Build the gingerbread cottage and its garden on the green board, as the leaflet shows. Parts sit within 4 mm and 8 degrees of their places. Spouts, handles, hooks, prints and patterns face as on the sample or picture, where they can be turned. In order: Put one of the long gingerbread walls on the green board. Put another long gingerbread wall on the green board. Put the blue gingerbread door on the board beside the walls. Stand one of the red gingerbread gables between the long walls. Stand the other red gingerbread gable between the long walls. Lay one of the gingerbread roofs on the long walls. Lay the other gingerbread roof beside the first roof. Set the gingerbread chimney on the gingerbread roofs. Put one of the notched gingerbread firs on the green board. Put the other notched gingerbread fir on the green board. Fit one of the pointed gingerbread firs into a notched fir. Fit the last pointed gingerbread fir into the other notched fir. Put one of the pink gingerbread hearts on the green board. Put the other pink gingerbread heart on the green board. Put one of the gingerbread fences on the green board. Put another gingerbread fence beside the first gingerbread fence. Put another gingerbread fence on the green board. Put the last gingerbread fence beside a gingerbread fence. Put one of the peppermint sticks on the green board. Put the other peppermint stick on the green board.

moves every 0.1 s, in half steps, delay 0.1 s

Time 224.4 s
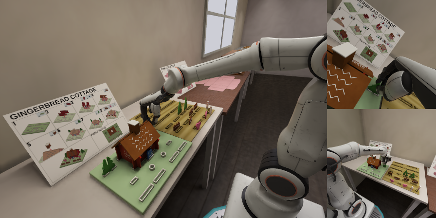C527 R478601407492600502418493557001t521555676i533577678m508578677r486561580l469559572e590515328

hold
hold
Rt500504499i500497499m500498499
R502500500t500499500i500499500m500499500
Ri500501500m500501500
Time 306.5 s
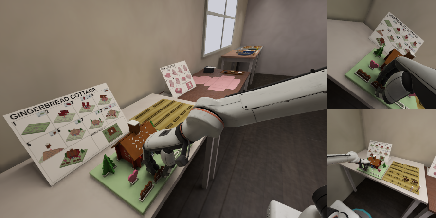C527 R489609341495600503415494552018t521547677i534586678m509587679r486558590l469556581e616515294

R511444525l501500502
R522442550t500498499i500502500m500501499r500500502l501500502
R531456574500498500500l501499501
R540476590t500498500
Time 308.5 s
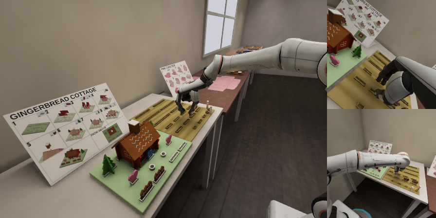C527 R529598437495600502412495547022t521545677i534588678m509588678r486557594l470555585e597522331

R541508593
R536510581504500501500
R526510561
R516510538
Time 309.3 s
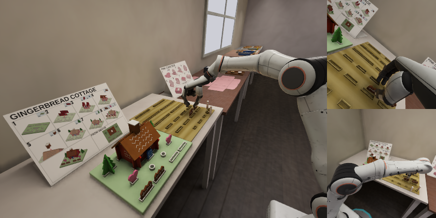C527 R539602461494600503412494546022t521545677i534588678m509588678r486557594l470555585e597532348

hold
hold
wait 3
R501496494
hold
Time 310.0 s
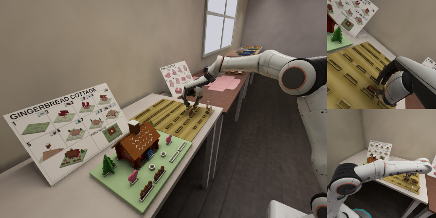C527 R539603461495600503412494546022t521545677i534588678m509588678r486557594l470555585e597531348

hold
hold
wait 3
R501516496
R501536496
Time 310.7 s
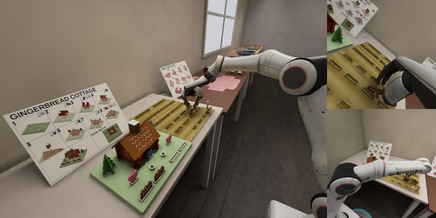C527 R539604460494600503412494546022t521545677i534588678m509588678r486557594l470555585e597531348

R500542498
R500534498t501503500i500497500m500498500
R500522498500500500500t501506500i500495500m500495500
R501510496i500495500
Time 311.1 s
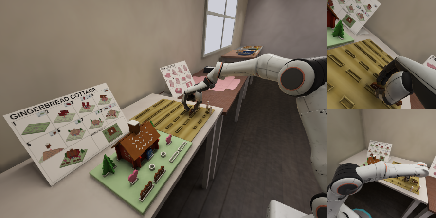C527 R539612460495600503412494546017t521547677i534585678m509586678r486557594l470555585e596532349

R500500498t500505500i500495500m500495500
R500498498t500504500i500495500m500495500
Rt500504500i500495500m500495500
Rt500505500i500494500m500495500
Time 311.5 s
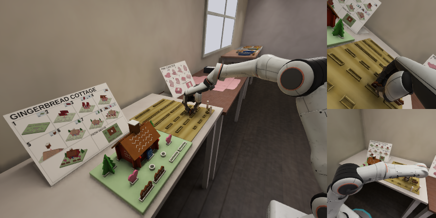C527 R538612460495600503412494546005t522553677i534579678m509580678r486557594l470555585e596532349

Rt500502500i500494500m500495500
Rt500503499i499498499m500499499
R500496498t500507497i499498498m500499498r500500498l500501498
R500482498t501512496i499498498m499498498r500500496l501500496
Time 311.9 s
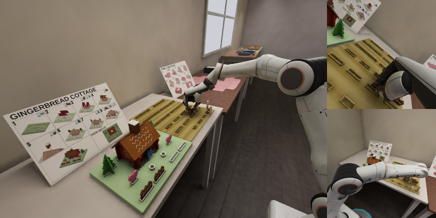C527 R538612460495600503412494546003t521554677i534577678m509578678r486557594l470555584e596532349

R499466494i499496498m499496498r500500496l501501496
R492462470t501509497r500500496l501501496
R482468443498502500500i499495498m500495498r500500496l501501496
R471474418r500500496
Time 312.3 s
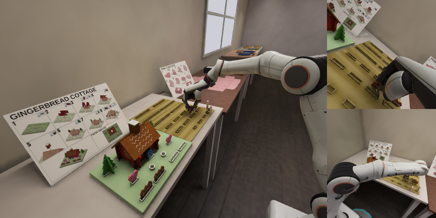C527 R536606455494600502412494547002t521555676i534577678m509578677r486557588l470557579e597528343

R467482405498502500500r500501496l500501497
R465488398498502502500r499501496l500501497
R467490399498502502500
R466492401496502501500r499501496l500501497
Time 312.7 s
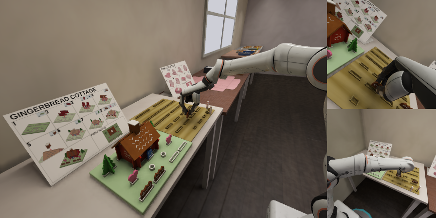C527 R529603434494600502413494549002t521555676i534577678m509578677r486558583l470558575e598520325

R465492398496502501500
R465494398496502499500
R467494399496502499500r500502499l500501499
R466494401496502501500
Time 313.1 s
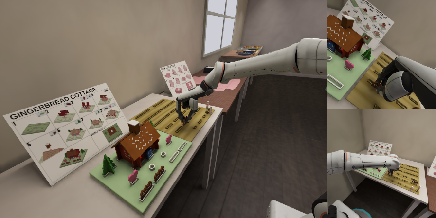C527 R521602412494600500414494551002t521555676i534577678m509578677r486559580l469559573e602516310

R466494401
R466496403498502502500r500502499
R464496402496502501500
R466498403496502501500
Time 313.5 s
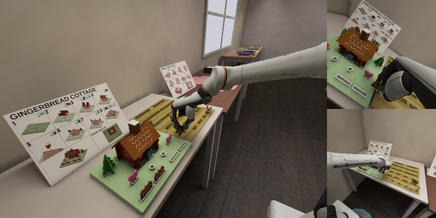C527 R514601392492600499415494552002t521555676i534577678m509578677r486561580l469560572e606515299

R468500403496502501500
R470502410498502502500
R474504423498502502500
R480506442
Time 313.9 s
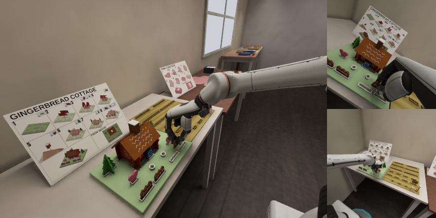C527 R507602370492600498416494554002t521555676i534577678m509578677r486561579l469560572e616515289

R488508463
R494508482
R497506493
hold
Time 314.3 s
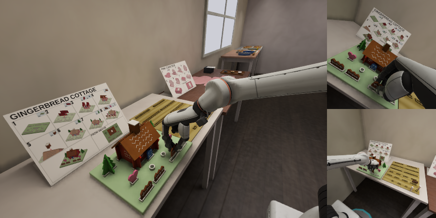C527 R505604365492600497416494554002t521555676i534577678m509578677r486561579l469560572e617515289

hold
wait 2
R502500500
R502502502
hold
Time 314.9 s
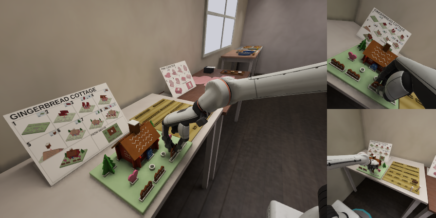C527 R505604365491600497416494554002t521555676i534577678m509578677r486561579l469560572e617515289

hold
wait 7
R500506500498504500500
R500514498498506500500
R500518498498504500500
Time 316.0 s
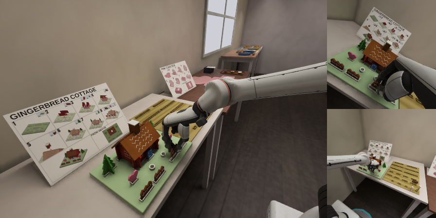C527 R505605365491600496417495555002t521555676i534577678m509578677r486561579l469560572e617515289

R500514500
R502512500
R502508500
R502504502
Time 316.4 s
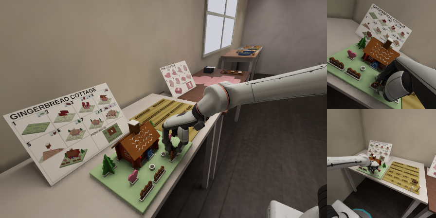C527 R505608365492600496418496557002t521555676i534577678m509578677r486561579l469560572e616515290

R502502502502500498500
R502506498507500495500
R499508496510500494500
R497506495509500496500
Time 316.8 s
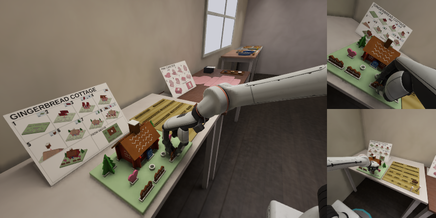C527 R505610365494600499418496557002t522555676i534577678m509578677r486561579l469560572e616515291

R498502498505500497500
R500500498502500498500
hold
hold
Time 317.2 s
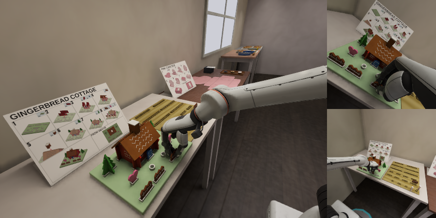C527 R504610365496600502418495557002t522555676i534577678m509578677r486561579l469560572e616515291

Rt502507498i499496499m500497499
R500498500t501502500i500499500m500499500
Rt500499500i500501500m500501500
Rt500499500i500501500m500501500
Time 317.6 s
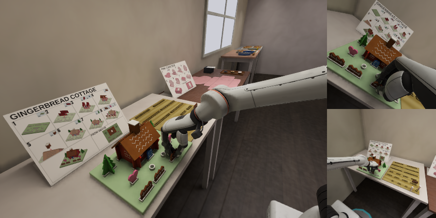C527 R504610365496600503418495557003t522554677i534578678m509578678r486561579l469560572e616515291

Rt500498500i500502500m500502500
Rt500498500i500503500m500503500
Rt500495500i500506500m500506500r500499502l500499502
Ri500506500r500500505
Rr500497508l501497507
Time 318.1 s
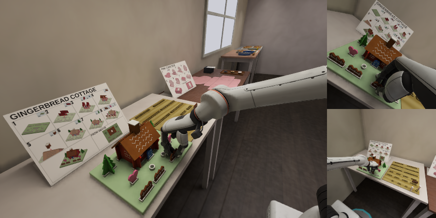C527 R504610365496600502418495557010t522550677i534582678m509582678r486561580l469559573e616515291

Rr500498504l502496506
R502496500t500499500m500501500r500496506l501498507
R502480500r500497505l501499505
R502462500l500501504
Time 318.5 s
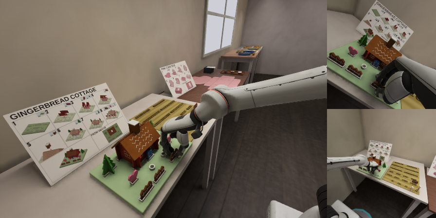C527 R505610365496600502418495557017t522547677i534586678m509586678r486557589l470555581e617515290

R503440507i499500500r500500503l500500502
R506426518t500498500i499502500m500502500r500501502
R517428543l501500501
R528446569i500502500r500501501
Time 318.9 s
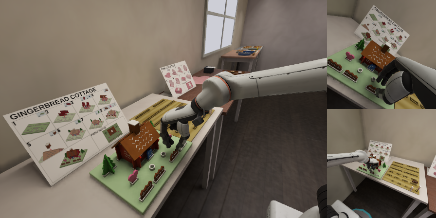C527 R505596367495600503418495557020t522546677i533587678m509587678r486556593l469555584e618515288

R534474587t500499500
R537494594
R539506596500500500500
R541508597
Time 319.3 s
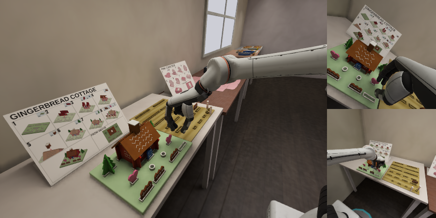C527 R513591386496600502418495556022t521545677i533588678m509588678r486557594l470556585e611515293

R541508595
R539508594
R537506594
R539506594
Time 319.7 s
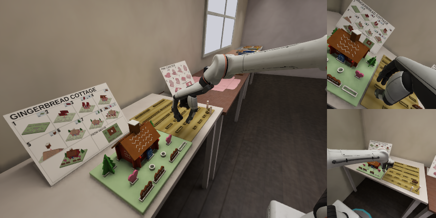C527 R521593407496600502417495556022t521545677i533588678m509588678r486557594l470556585e604515305

R539506594
R537508594502500500500
R537508594
R539506592
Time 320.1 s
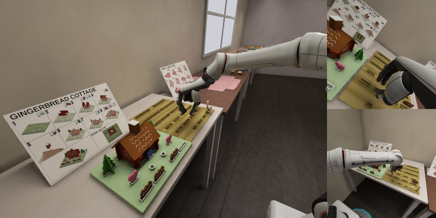C527 R529595428496600502417495556022t521545677i533588678m509588678r486557594l470556585e599518320

R539506592
R539506594
R537508594
R538508592504500501500
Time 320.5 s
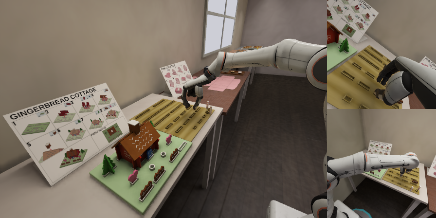C527 R537596449496600501417496556022t521545677i533588678m509588678r486557594l470556585e598525337

R539510592
R538510592
R534512581
R528512569
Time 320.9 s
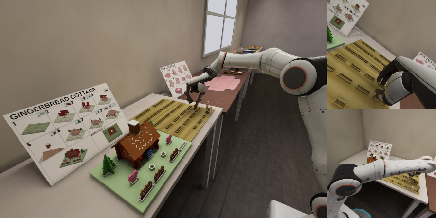C527 R545599470496600502417495556022t521545677i533588678m509588678r486557594l470556585e598536354

R522512552
R512510531
R505506513
R503502503
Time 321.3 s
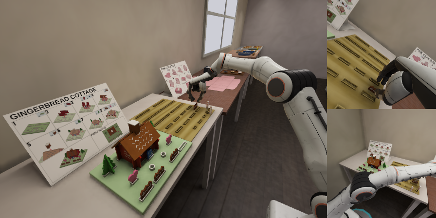C527 R549602480495600502417495556022t521545677i533588678m509588678r486557594l470556585e598544362

hold
R500498498
hold
hold
hold
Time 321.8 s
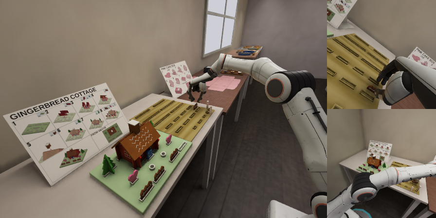C527 R549603480495600503417494556022t521545677i533588678m509588678r486557594l470556585e598544362

hold
hold
R499496494
hold
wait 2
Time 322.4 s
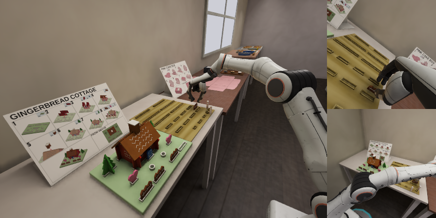C527 R549602480495600503417494556022t521545677i533588678m509588678r486557594l470556585e598543362

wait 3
R502516498500500502500
R502534498
R502542498
R501534496502500500500t500503500i500497500m500497500
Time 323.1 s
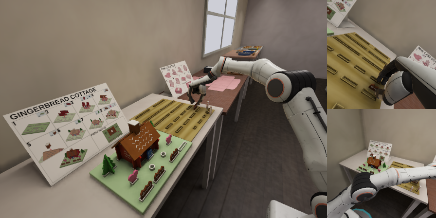C527 R549609480495600502417494556022t521545677i533588678m509588678r486557594l470556585e599544362

R501522496t500505500i500495500m500495500
R501508496i500495500m500495500
R500500498t500504500i500495500m500495500
R500500498t500504500i500495500m500495500
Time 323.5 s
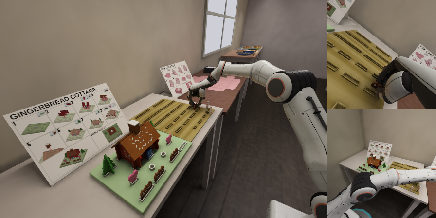C527 R549612480495600503417494556012t522549677i533583678m509583678r486557594l470556585e599543362

Rt500504500i500495500m500495500
Rt500504500i500495500m500495500
Rt500504500i500494500m500495500
Rt500502499i500499499m500499499
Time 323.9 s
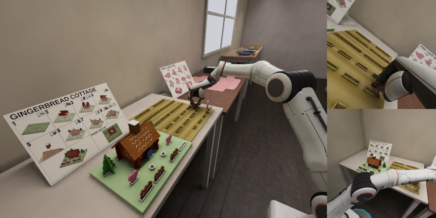C527 R549612480495600503417494556004t522553677i534578679m509577678r486557594l470556585e599544362

R501494496t500506497i499498498m499499498r500500498l500500498
R501480496t501511496i499497498m499497497r500500496l500500496
R499464494r500500496l501500496
R490460469t501509498r500500496l501501496
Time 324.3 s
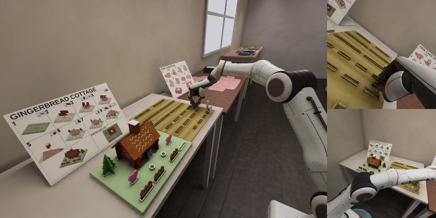C527 R549609480495600503417494556002t522554676i534578678m509577677r486557590l470556581e599543361

R479468438500500502500r500500496l501501496
R469474414498500502500i499495498r499500496
R466482401r499501496l500501497
R465488396498498500500r500501496l500501497
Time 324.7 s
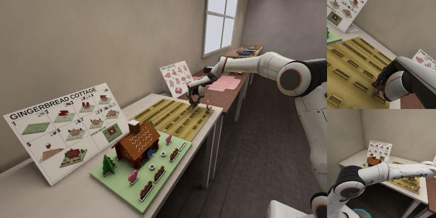C527 R543604463493600503418493556002t521554676i534577678m509578677r486557585l470557577e598530346

R465490396
R465492396496498501500r500501497l500501497
R465492394
R465494396496500501500r499502498l500501498
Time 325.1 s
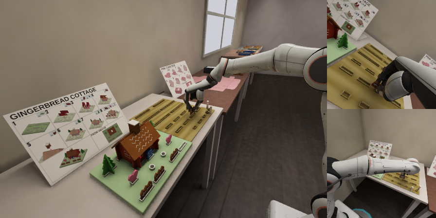C527 R536602441493600502417493555002t521554676i534577678m509578677r486558581l469559573e599521328

R465494396
R465494398496498501500
R465494398496498501500r500502499
R465494398
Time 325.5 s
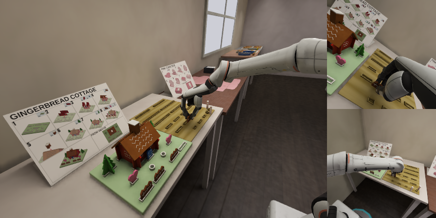C527 R529602421492600501417493555002t521554676i534577678m509578677r486560580l469559573e601517315

R465496398496500501500
R465496398496498501500
R465500398496498501500
R469502407
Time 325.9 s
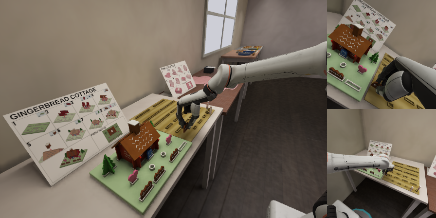C527 R520601396491600499417493555002t522554676i534577678m509578677r486561580l469559572e608514297

R473504416
R479506438496498501500
R486508460
R494508480
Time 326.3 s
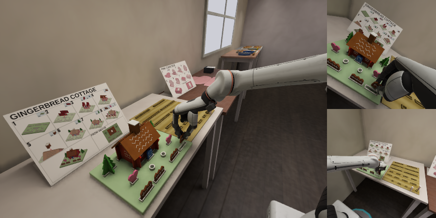C527 R515603382491600497417494555002t521554676i534577678m509578677r486561580l469559572e613515291

R498504491
hold
hold
hold
hold
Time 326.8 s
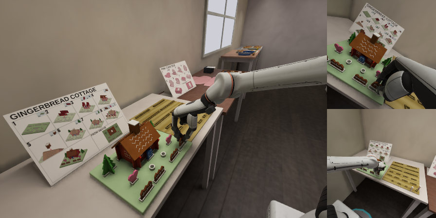C527 R515604381491600497417494555002t521554676i534577678m509578677r486561580l469559572e613515291

R502500500
R502502502
hold
hold
hold
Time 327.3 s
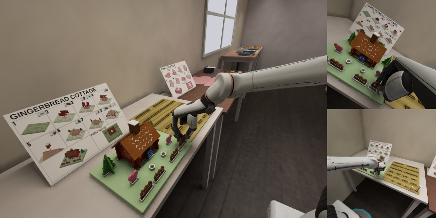C527 R515604381491600497417494555002t521554676i534577678m509578677r486561580l469559572e613515291

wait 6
R500506500500502498500
R498514498
R500518498
R502516498500500502500
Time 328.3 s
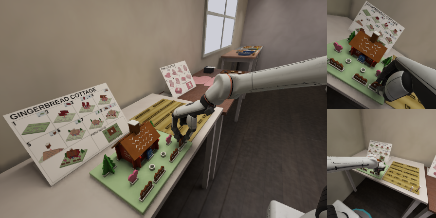C527 R515606381492600497417495556002t522554676i534577678m509578677r486561580l469559572e612515292

R502510500
R502506500
R502504502
R502504502503500497500
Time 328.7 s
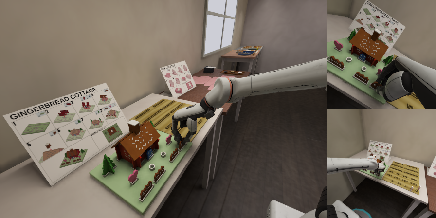C527 R515608381491600497417494556002t521554676i534577678m509578677r486561580l469559572e612515292

R500506498507500495500
R499508496510500494500
R499506496507500495500
R498502498505500497500
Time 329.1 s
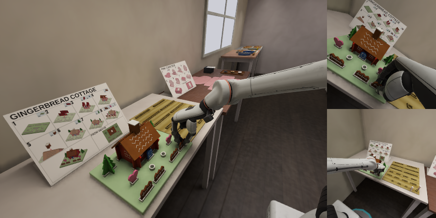C527 R515610381494600501417495555002t522554676i534577678m509577677r486561580l469559572e612515292

hold
R500502498
hold
hold
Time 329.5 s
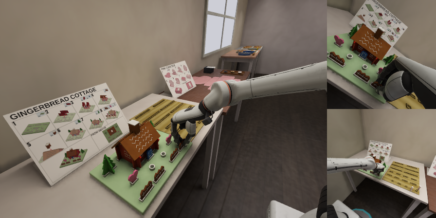C527 R515610380496600503417495555002t522554676i534577678m509577677r486561580l469559572e613515291

R500500500500500500500t501507498i499497499m500498500
R500498500t500502499i500499500m500499500
Rt500499500i500501500m500501500
Rt500499500i500501500
